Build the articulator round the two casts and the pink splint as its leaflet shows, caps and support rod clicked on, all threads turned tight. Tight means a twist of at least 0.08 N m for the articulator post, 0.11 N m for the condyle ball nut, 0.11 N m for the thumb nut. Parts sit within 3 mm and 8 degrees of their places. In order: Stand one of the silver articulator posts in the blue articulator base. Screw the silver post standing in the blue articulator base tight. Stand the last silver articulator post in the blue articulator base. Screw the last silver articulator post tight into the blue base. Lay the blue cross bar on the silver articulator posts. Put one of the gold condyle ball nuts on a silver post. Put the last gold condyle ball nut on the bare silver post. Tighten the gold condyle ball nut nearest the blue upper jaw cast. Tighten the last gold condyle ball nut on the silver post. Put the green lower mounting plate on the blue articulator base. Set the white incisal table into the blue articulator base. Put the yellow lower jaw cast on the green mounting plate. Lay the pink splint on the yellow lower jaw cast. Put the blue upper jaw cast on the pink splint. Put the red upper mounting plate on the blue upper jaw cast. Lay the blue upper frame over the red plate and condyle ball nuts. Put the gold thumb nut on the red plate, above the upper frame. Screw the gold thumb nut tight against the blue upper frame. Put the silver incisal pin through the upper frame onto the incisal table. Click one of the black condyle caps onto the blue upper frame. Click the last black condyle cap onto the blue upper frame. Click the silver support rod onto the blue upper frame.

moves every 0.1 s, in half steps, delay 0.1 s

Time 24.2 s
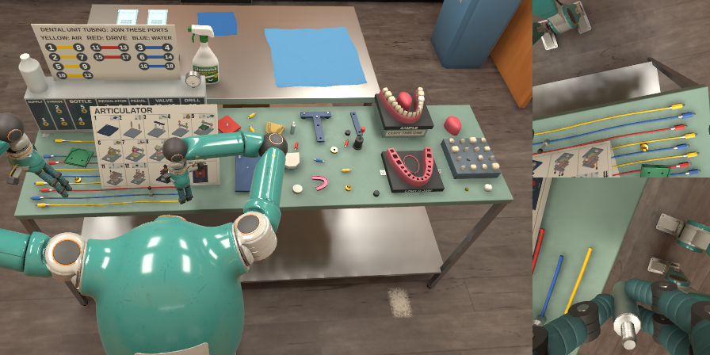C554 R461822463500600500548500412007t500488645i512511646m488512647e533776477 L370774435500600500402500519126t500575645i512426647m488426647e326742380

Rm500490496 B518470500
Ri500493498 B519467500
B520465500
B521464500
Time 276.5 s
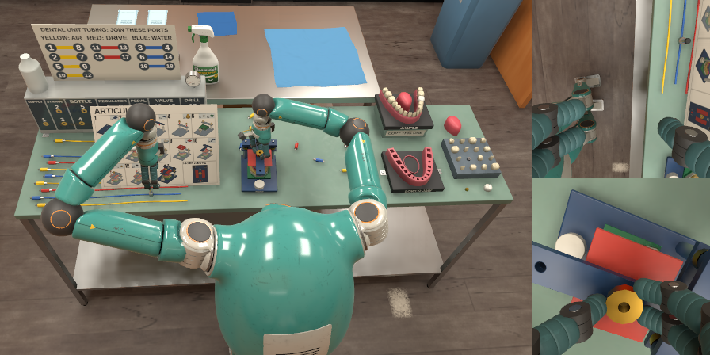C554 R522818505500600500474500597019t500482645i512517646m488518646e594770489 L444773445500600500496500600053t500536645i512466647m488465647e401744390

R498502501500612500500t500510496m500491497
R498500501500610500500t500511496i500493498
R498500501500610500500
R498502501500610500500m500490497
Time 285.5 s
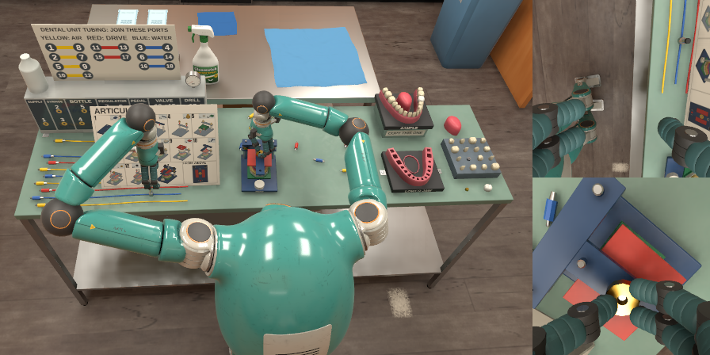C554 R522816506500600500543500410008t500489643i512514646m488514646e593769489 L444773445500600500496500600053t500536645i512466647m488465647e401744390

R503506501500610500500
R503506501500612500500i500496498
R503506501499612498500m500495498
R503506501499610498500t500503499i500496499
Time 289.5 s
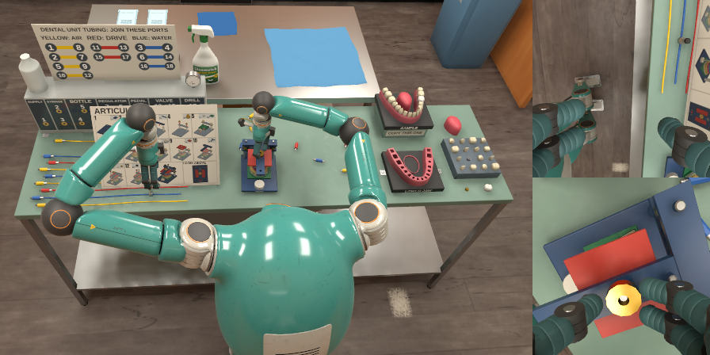C554 R522816506500600499501501600026t500478646i512521646m488521647e593769489 L444773445500600500496500600053t500536645i512466647m488465647e401744390

R503500501498390501500
R503500501498390501500
R501500502500390500500
R501500502500388500500
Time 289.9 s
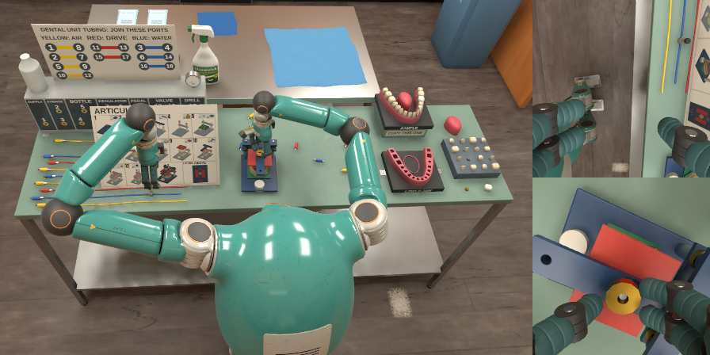C554 R523816506500600499435501576026t500478646i512521646m488521647e594769489 L444773445500600500496500600053t500536645i512466647m488465647e401744390

R500500500500396500500
R500500500498434501500
R500500500500476500500
R501500502500496500500
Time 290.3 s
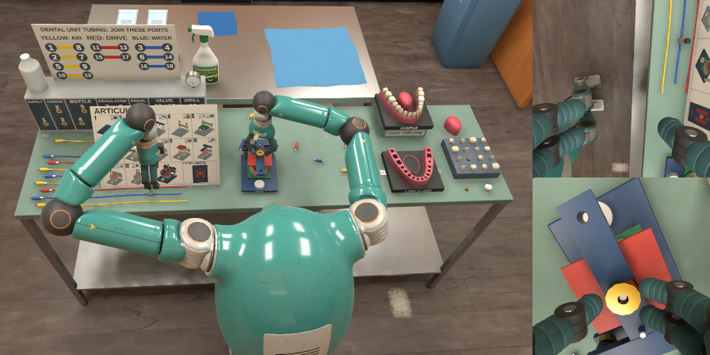C554 R523816506500600499407501536026t500478646i512521646m488521647e594769489 L444773445500600500496500600053t500536645i512466647m488465647e401744390

hold
hold
Rt500505500i500496500m500495500
R501502497500502500500i500495500m500494500
Rt500505500m500494500
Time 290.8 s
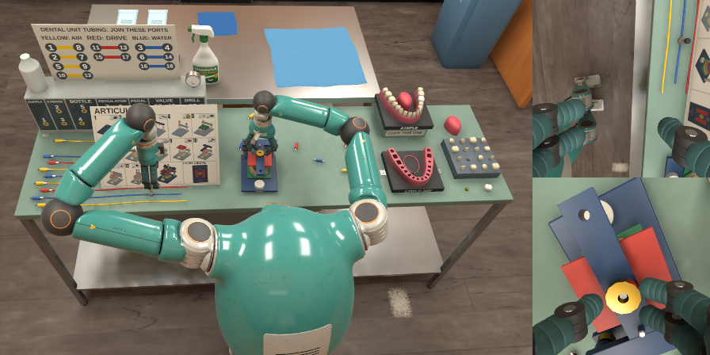C554 R523816506500600499407501536020t500481646i512519647m488518647e594769489 L444773445500600500496500600053t500536645i512466647m488465647e401744390

R500500500500504500500t500501500i500498500m500499499
R500500500500510500500t500504498i500498499m500496498
R500500500500522500500t500505498i500498499m500495498
R500502500500556500500t500506498i500496499m500494499
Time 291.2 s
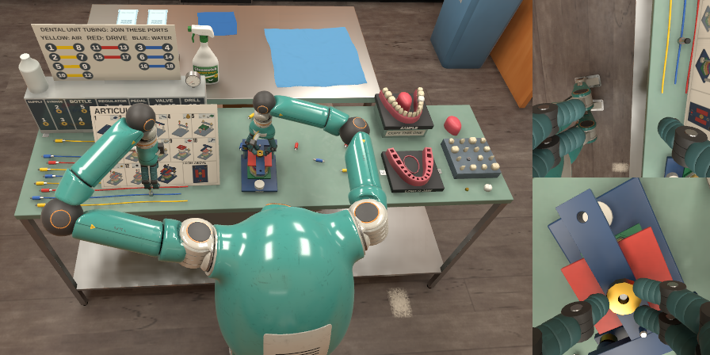C554 R523816506500600499409501541015t500484645i512516646m488516646e594769489 L444773445500600500496500600053t500536645i512466647m488465647e401744390

R499504498500590500500
R499504498500606500500t500503499i500497499m500496499
R499506498499612498500t500503499i500497499m500495498e497510499
R499508498499612498500t500504499
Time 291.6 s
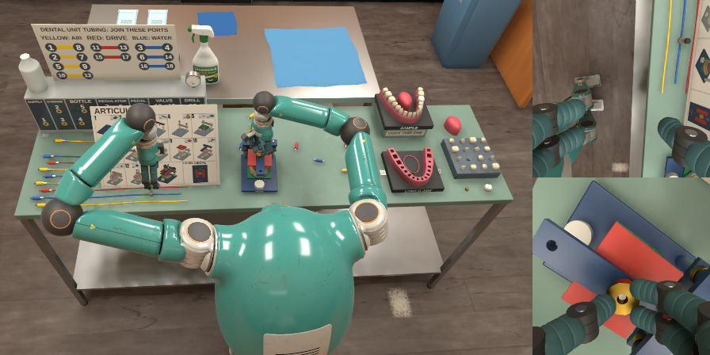C554 R522816506500600499453500588009t500488643i512514646m488514646e594770489 L444773445500600500496500600053t500536645i512466647m488465647e401744390

R499508498501610497500t500504499i500496499m500494498
R499508498501610497500
R497508499500610500500t500505498i500495498m500493497
R497508499500610500500
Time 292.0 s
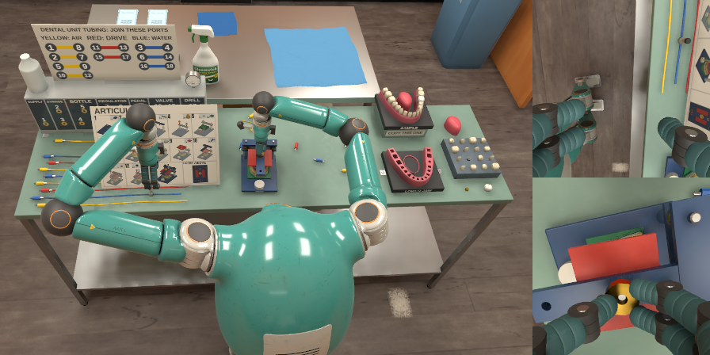C554 R522816506500600499533500594008t500489643i512514646m488514646e593770488 L444773445500600500496500600053t500536645i512466647m488465647e401744390

R498508501500610500500t500504499i500496499m500494498
R498508501499612498500
R498508501501610497500
R498508501501610497500
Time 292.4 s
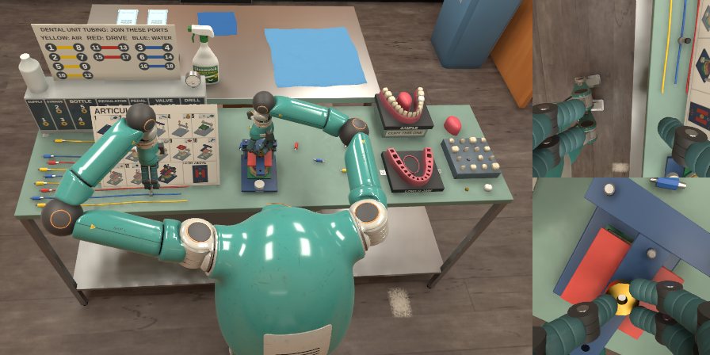C554 R522816506500600499591501540008t500489643i512514646m488514646e593770488 L444773445500600500496500600053t500536645i512466647m488465647e401744390

R498508501502610499500
R499508503500610500500t500503499m500495498
R499508503499610498500t500502499i500497499
R499508503499612498500
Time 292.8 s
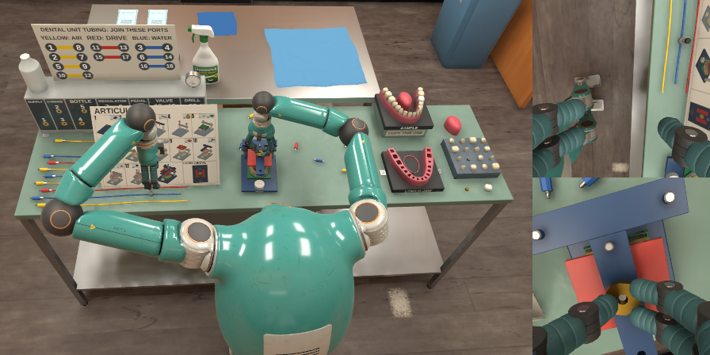C554 R522816506500600499587500452008t500489643i512514646m488514646e593770488 L444773445500600500496500600053t500536645i512466647m488465647e401744390

R501508502501610497500t500501500i500498499m500496499
R501508502502610499500t500502500i500497499m500495499
R501508502502612499500t500503499i500496499m500494498
R503508501500610500500
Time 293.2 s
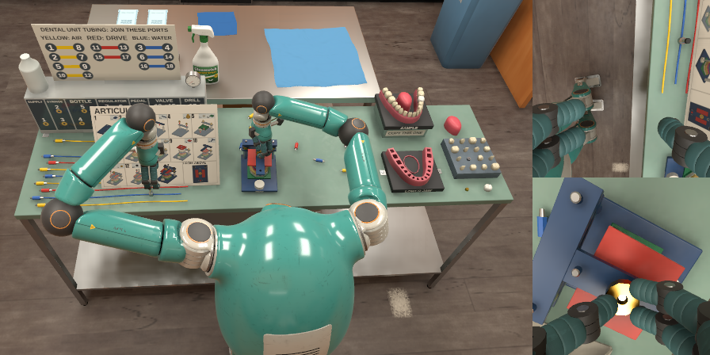C554 R522816506500600500534500406008t500489643i512514646m488514646e593770488 L444773445500600500496500600053t500536645i512466647m488465647e401744390

R503508501499612498500m500495498
R503508501499610498500t500502499i500497499
R503508501499610498500
R503508501499612498500
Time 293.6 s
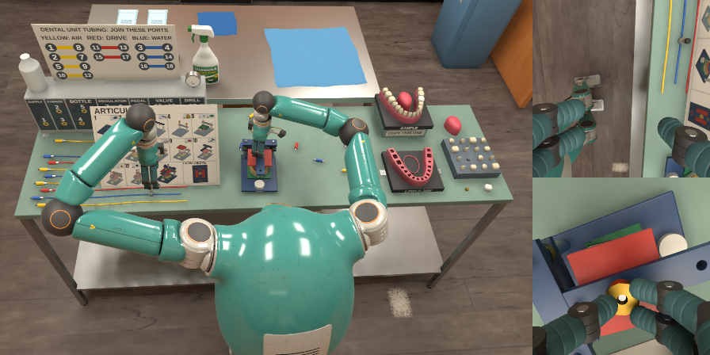C554 R522816506500600499446499416008t500489643i512514646m488514646e593770488 L444773445500600500496500600053t500536645i512466647m488465647e401744390

R504508500499612498500t500503499i500496499
R503508498501610497500t500504499m500494498
R503508498501604497500t500505498i500495498
R502508499500566500500
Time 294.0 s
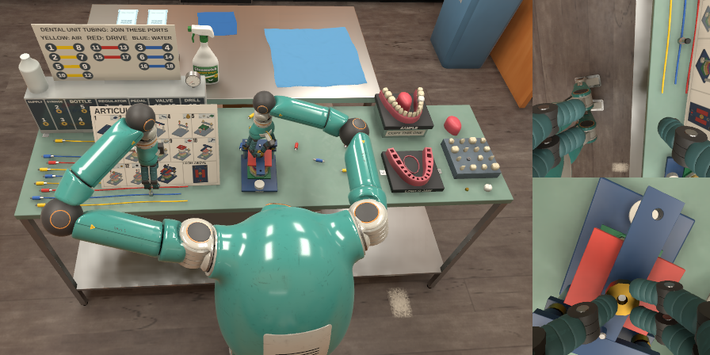C554 R522816506500600499402500481008t500489643i512514646m488514646e594770488 L444773445500600500496500600053t500536645i512466647m488465647e401744390

R503508501500524500500
hold
hold
R503504501
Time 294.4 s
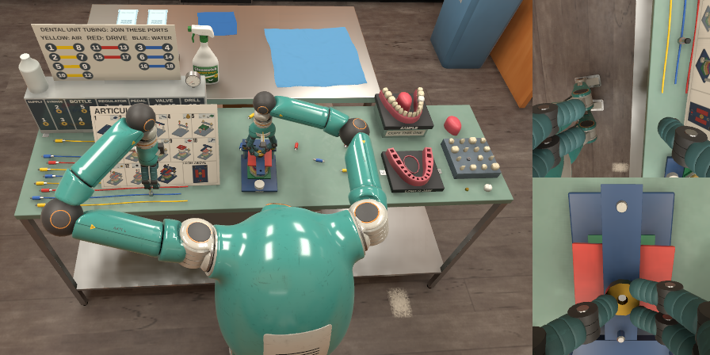C554 R523816506500600500400500492008t500489643i512514646m488514646e594770488 L444773445500600500496500600053t500536645i512466647m488465647e401744390

R503500501499496498500t500501500i500498499m500497499
R501500502499490498500t500494501i500503500m500503500
R500500500500480500500t500490502i500507501m500507500e498508501
R500500500501446502500t500489502i500507501m500508500
R498502501498414501500m500506501
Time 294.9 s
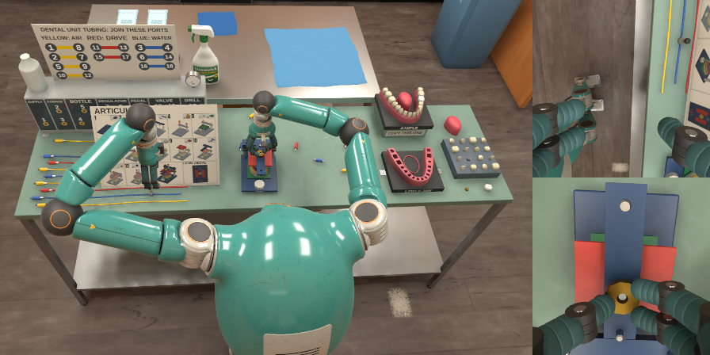C554 R523816506500600499404500472021t500481645i512519646m488519646e594771489 L444773445500600500496500600053t500536645i512466647m488465647e401744390

R499498503498398501500
R498500501500396500500
R498500501501394502500
R498502501500396500500
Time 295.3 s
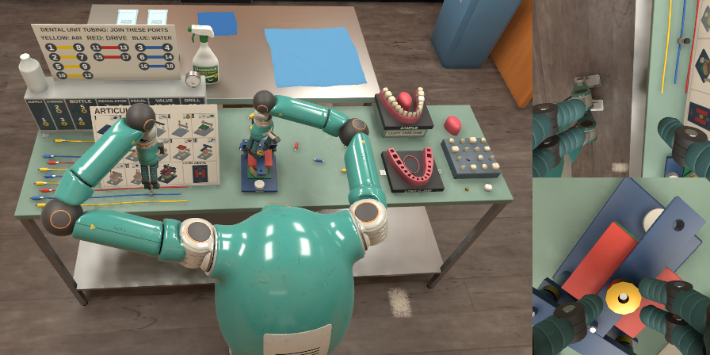C554 R523816506500600499441500419027t500478645i512521646m488521647e593771489 L444773445500600500496500600053t500536645i512466647m488465647e401744390

R498502501498396501500
R497500499498396501500
R497500499501396502500
R497500499501396502500
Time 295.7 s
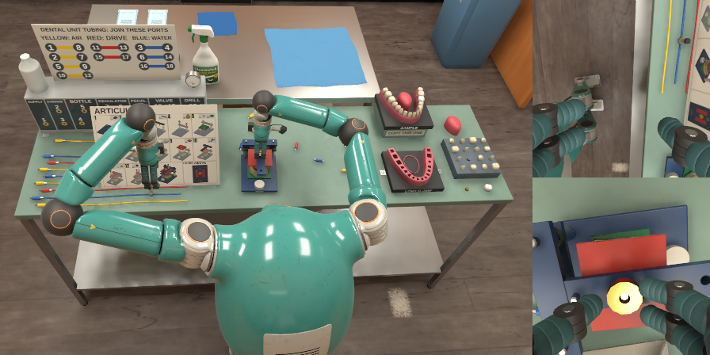C554 R522816506500600499524499403027t500478645i512521646m488522647e593770489 L444773445500600500496500600053t500536645i512466647m488465647e401744390

R499500498500396500500
R499502498500394500500
R499502498498394501500
R499502498498396501500
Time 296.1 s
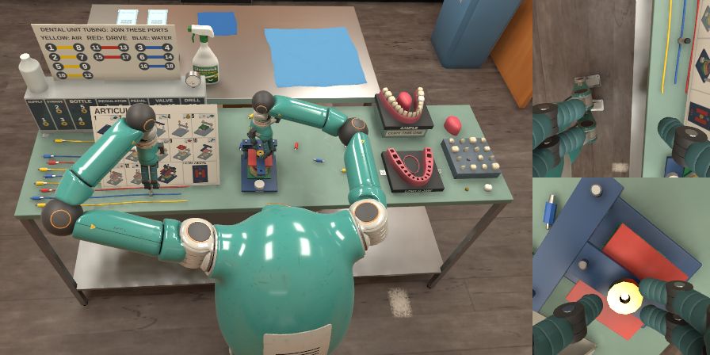C554 R522816506500600500580500440027t500478645i512521646m488522647e593770489 L444773445500600500496500600053t500536645i512466647m488465647e401744390

R499500498500396500500
R499500498500394500500
R501500497498396501500
R502500499498396501500
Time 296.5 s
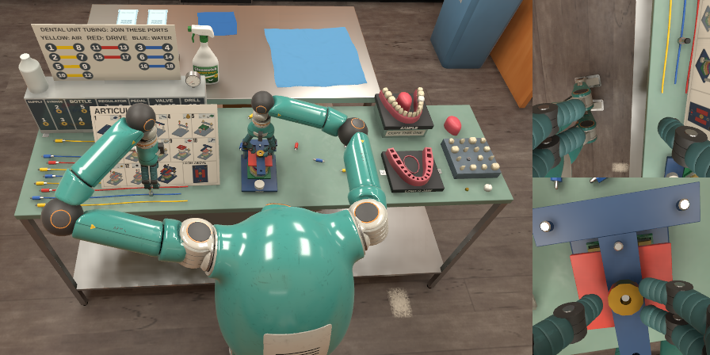C554 R522816506501600499599499513027t500478645i512521646m488522647e593770489 L444773445500600500496500600053t500536645i512466647m488465647e401744390

R502500499499396503500
R502500499501396502500
R502500499500396500500
R502500499500402500500
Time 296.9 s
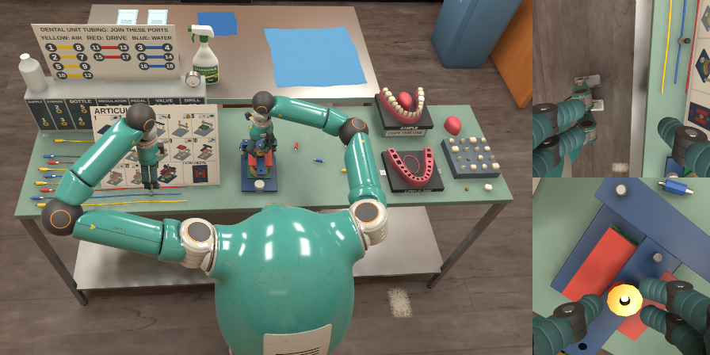C554 R522816506500600500554500584027t500478645i512521646m488522647e593770489 L444773445500600500496500600053t500536645i512466647m488465647e401744390

R500502500498438501500
R500502500498478501500
R500500500
hold
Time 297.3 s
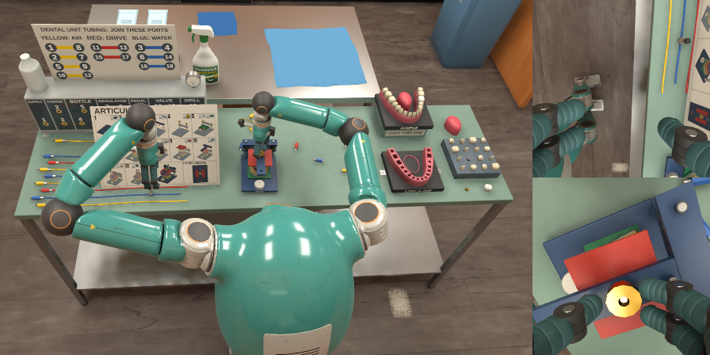C554 R522816505500600499529501596027t500478645i512521646m488522647e593770489 L444773445500600500496500600053t500536645i512466647m488465647e401744390

Rt500503500i500496500m500495500
Rt500504500
R502498499i500496500m500494499
R502498499500502500500t500504500i500495500m500494499
R500500500500504500500t500504500m500495500
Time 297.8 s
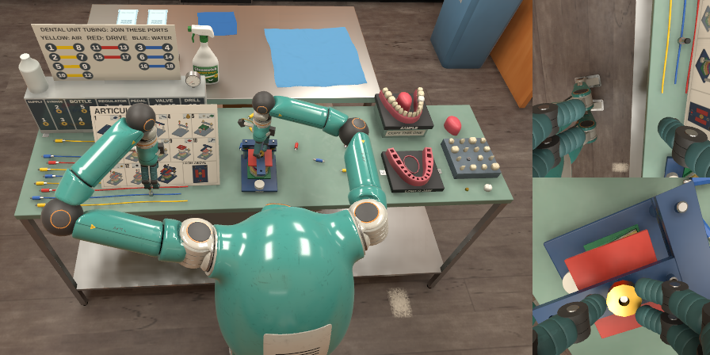C554 R522816505500600499529501596018t500482645i512517646m488516646e593770489 L444773445500600500496500600053t500536645i512466647m488465647e401744390

R500500500500510500500t500504500i500496500
R500502500500518500500t500500501i500499500m500499500
R500504500500534500500t500507498i500494498m500494498
R500508500502552499500t500514494i500489496m500488495
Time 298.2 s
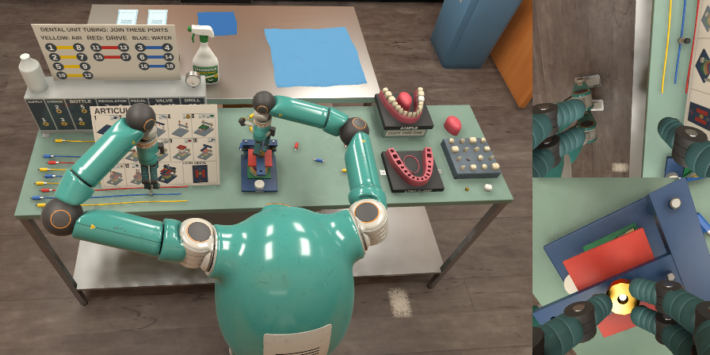C554 R522816506500600499539501592013t500484645i512514646m488514647e594770489 L444773445500600500496500600053t500536645i512466647m488465647e401744390

R500510500502574499500t500516493i500487495m500486495
R499512498499594498500t500513494i500489496m500487495
R498516501497604499500t500512495m500488496
R498518501499604498500
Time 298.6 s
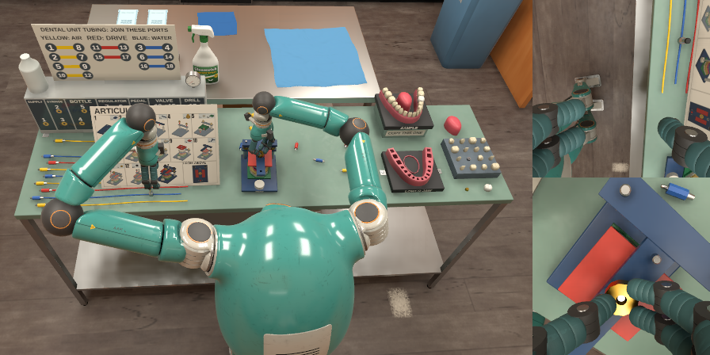C554 R522816506500600499588500547008t500488644i512512646m488513646e593770489 L444773445500600500496500600053t500536645i512466647m488465647e401744390

R498518501500606500500i500490496
R498518501500606500500t500511495
R498518501499604498500m500489496
R498518501499604498500e497516499
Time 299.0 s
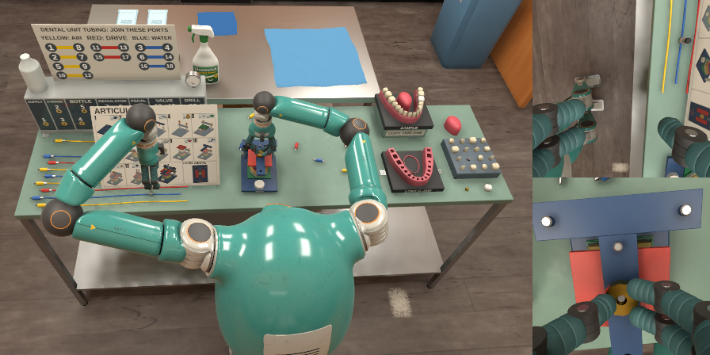C554 R522816506500600499596500472008t500488644i512512646m488513646e593770489 L444773445500600500496500600053t500536645i512466647m488465647e401744390

R499518503499604498500
R499518503500604500500
R499518503502606499500
R500518504501606497500t500512495i500489496m500488496
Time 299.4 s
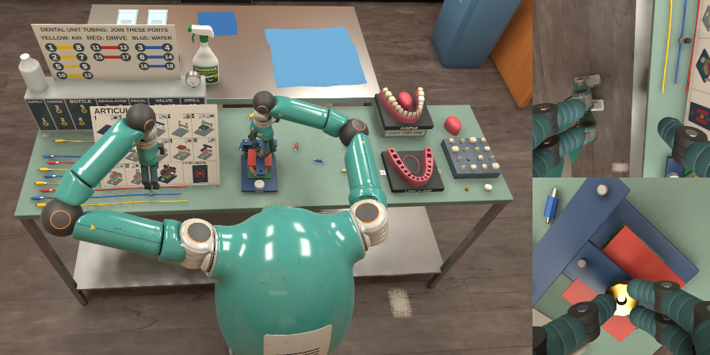C554 R522816506500600499558500418008t500488644i512512646m488513646e593771488 L444773444500600500496500600053t500536645i512466647m488465647e401744390

R502516503499604498500
R502516503499604498500
R504518502499606498500
R503518501501606497500
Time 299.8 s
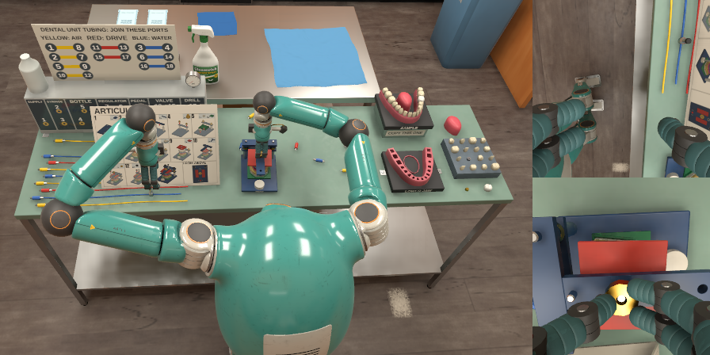C554 R522816506500600499485499401008t500488644i512512646m488513646e593771488 L444773445500600500496500600053t500536645i512466647m488465647e401744390

R503518501501606497500
R504516502499598498500
R504518502499564498500
hold
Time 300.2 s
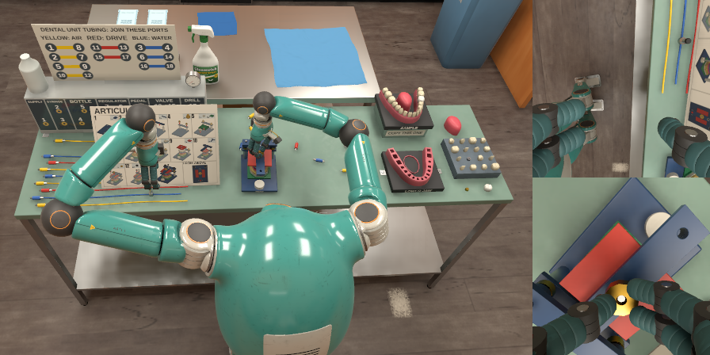C554 R522816506500600500422499438008t500488644i512512646m488513646e594771489 L444773445500600500496500600053t500536645i512466647m488465647e401744390

hold
R504516502499502498500
hold
Rt500511495i500490496
R504510502t500506497i500495497m500493497
R504502502t500495500i500505500m500503500
Rt500488501i500511500m500510500
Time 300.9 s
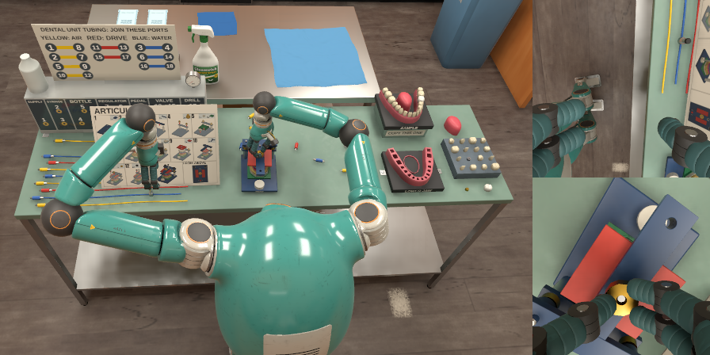C554 R523816506500600499421500439009t500488644i512513646m488514646e594771489 L444773445500600500496500600053t500536645i512466647m488465647e401744390

R504498502t500486502i500513501m500512501
R501482502i500509501m500512501e502482499
R500466500t500496501m500505501e502462499
R500462500t500499500m500501500e501462497
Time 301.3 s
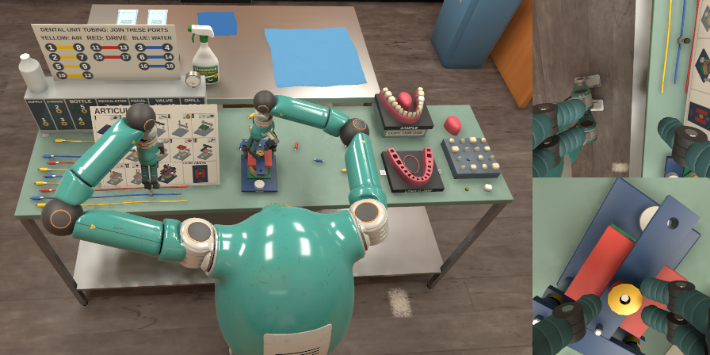C554 R523813506500600499420500439033t500475646i512524646m488525647e594767489 L444773445500600500496500600053t500536645i512466647m488465647e401744390

R500466500
R498480501500500500500
hold
R500502500
